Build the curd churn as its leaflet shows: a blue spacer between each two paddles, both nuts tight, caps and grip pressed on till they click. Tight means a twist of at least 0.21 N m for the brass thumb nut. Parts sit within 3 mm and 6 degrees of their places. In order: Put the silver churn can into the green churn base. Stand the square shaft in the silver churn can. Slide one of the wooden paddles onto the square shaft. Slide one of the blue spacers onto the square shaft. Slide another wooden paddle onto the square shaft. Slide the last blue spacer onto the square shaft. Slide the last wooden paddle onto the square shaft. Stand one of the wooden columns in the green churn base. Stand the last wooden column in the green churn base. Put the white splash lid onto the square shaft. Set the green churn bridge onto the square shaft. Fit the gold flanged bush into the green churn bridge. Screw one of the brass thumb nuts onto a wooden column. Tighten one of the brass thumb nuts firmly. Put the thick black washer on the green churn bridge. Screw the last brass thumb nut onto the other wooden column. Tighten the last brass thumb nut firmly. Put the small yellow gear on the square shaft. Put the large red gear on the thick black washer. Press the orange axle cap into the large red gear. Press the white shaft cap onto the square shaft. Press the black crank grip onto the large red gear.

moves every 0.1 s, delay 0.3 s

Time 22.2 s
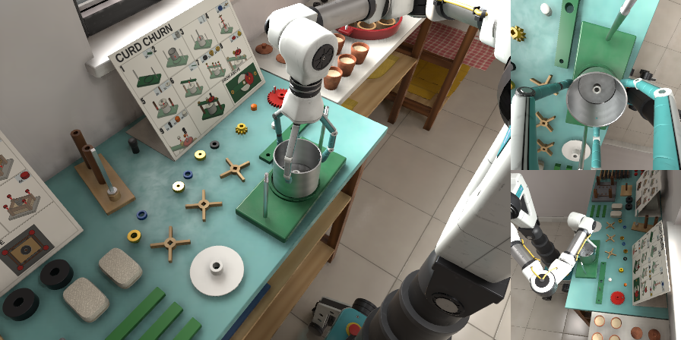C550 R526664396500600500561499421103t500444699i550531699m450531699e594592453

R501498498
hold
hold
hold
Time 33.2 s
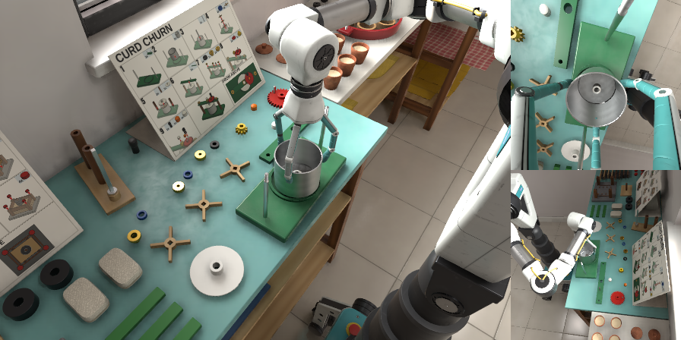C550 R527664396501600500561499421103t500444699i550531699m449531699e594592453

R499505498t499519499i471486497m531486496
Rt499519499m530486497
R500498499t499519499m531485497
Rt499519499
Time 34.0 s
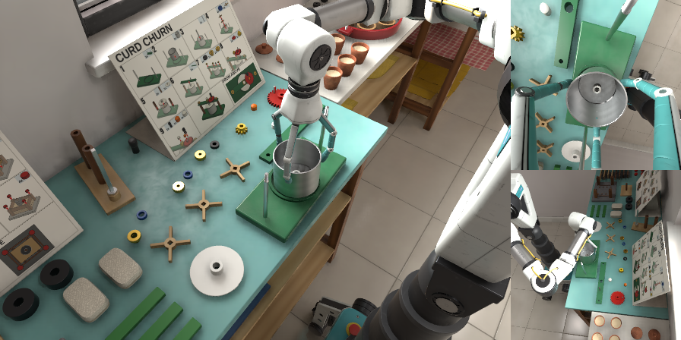C550 R526664396501600499561499421103t500444699i550531699m450531699e593593453

hold
R501498497t499518499m530484496
R502497496
R503498496
R503500496
R502503496
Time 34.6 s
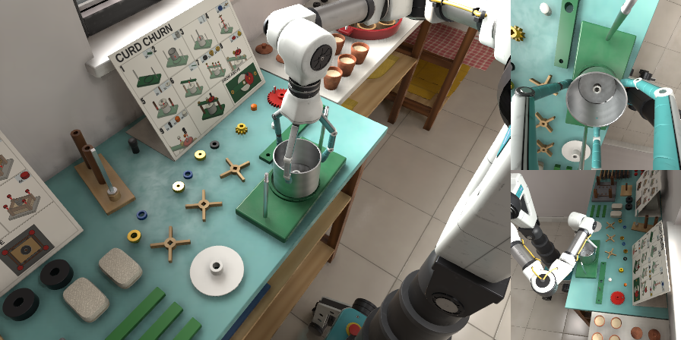C550 R526664396501600500561499421103t500444699i550531699m450531699e593593453

R502505496t499519499i471487497
hold
R500498498500500500500
R501498498
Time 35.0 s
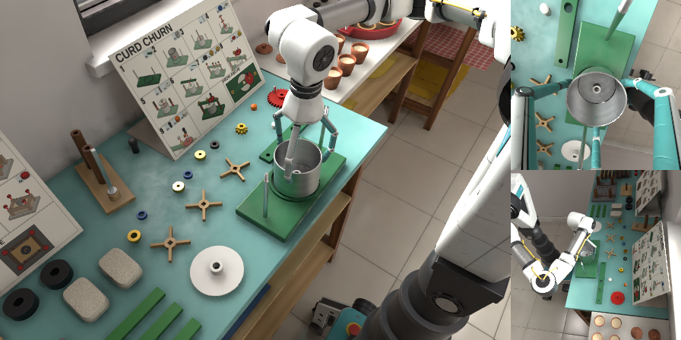C550 R526664396500600500561500421103t500442699i550530699m450530699e593593453

Rt499520499i471489498m529487497
hold
hold
hold
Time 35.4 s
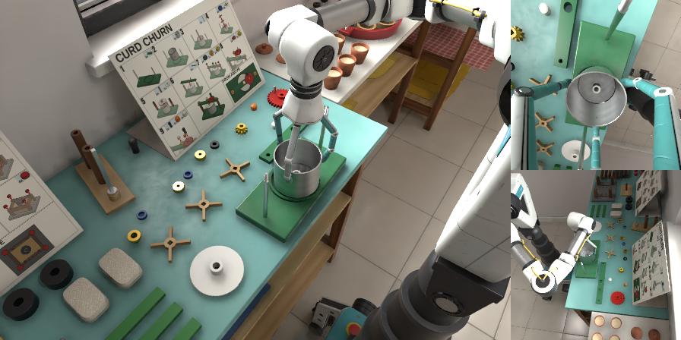C550 R526664396500600500561500421103t500442699i550529699m450530699e593593453

hold
R501498497
R501497498
R501497499
R501499501
R501500501
R500502501
R500503500
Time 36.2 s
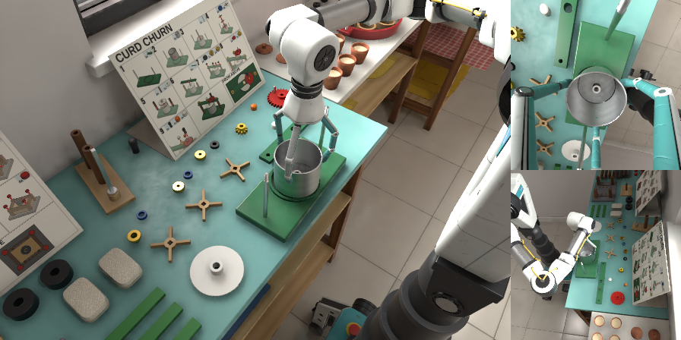C550 R527664396500600500561500420103t500443699i550530699m450530699e594593453

R500505500
hold
R500498499
hold
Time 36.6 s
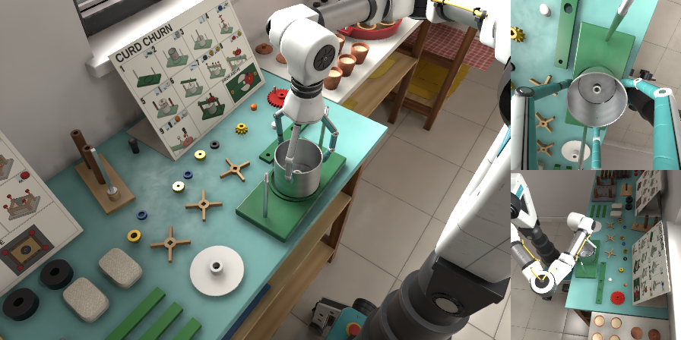C550 R527664396500600500561500421103t500444699i550531699m450531699e594593453

hold
hold
hold
hold
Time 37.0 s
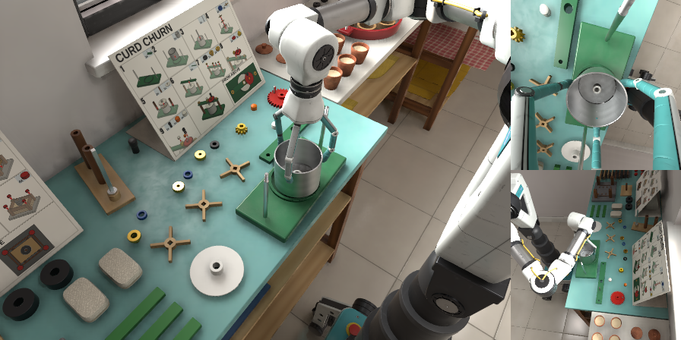C550 R527664396501600500561499421103t500444699i550531699m450531699e594593453

hold
R500498499
R500497498
R499497497
R498498496
R498500495
R499502496
R500503497t499518499m530484497
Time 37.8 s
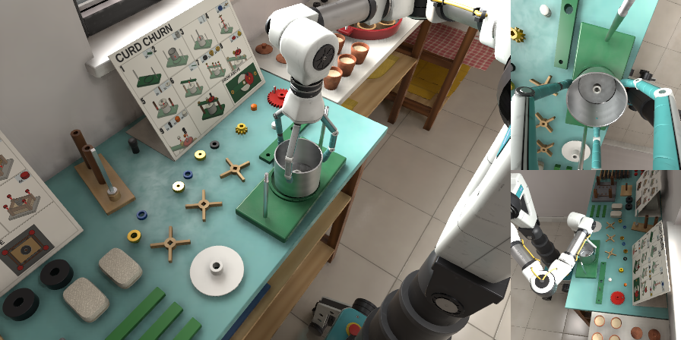C550 R526664396500600500561500421103t500444699i550531699m450531699e594593453

R500505497t499518499m531483496
R500505497
Rt499519499m530484497
R500498497t499519499m527485498
